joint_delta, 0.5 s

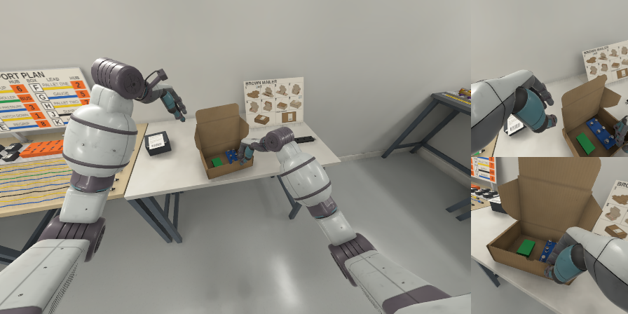R joints 42 23 -18 106 42 -77 21, 708 -103 915, -8 36 -93, 97 24 1, 0, tips 20 48 153, 26 64 154, 6 66 153. L joints 62 25 -19 111 37 -93 45, 768 139 1156, 11 -38 -92, -99 -9 -9, 25, tips 22 -36 153, 30 -80 154, 5 -81 154. Torso joints 509. Base. Head -7 45. Camera 174 -10 1483, 70 -9 -71, -12 -99 0

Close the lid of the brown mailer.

R497499497495496503498500t505530487i503480491m500491496 L570417429434389475584501t500499499i500500500m500500500
